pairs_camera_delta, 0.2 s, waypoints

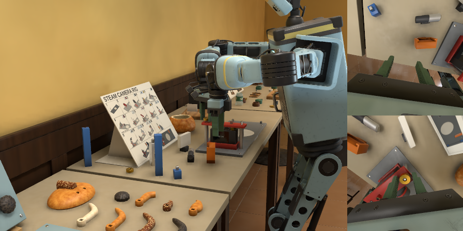R 141 10 1713, 2 97 22, -64 -16 75, 37. L 161 54 1450, 3 97 22, 38 -22 90, 59. Base. Camera 1376, -2 -97 -22

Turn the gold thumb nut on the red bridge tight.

R: position x=-1 y=+0 z=+0 rotation rx=-0.4 ry=-27.3 rz=-6.3 | L: position x=+0 y=+0 z=+0
